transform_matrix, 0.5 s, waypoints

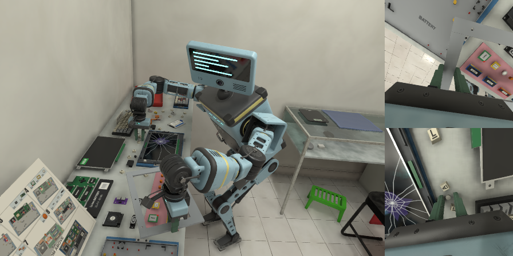R 552 -173 12, 0 0 -100, 88 -47 0, 23. L 636 508 113, -1 1 -100, -9 -100 -1, 26. Base. Camera 862 983 742, -42 -77 -48, -89 44 9
right matrix: 0.467 0.884 0.003 0.552 0.884 -0.467 -0.001 -0.173 0.001 0.003 -1.000 0.012; gripper: 0.023
left matrix: 0.996 -0.088 -0.010 0.636 -0.088 -0.996 0.009 0.508 -0.011 -0.008 -1.000 0.113; gripper: 0.026
base: 0.000 0.000 0.000

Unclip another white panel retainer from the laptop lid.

right matrix: 0.467 0.884 0.000 0.546 0.884 -0.467 0.000 -0.152 0.000 0.000 -1.000 0.039
left matrix: 0.996 -0.088 -0.011 0.636 -0.088 -0.996 0.007 0.508 -0.011 -0.006 -1.000 0.113; gripper: 0.000
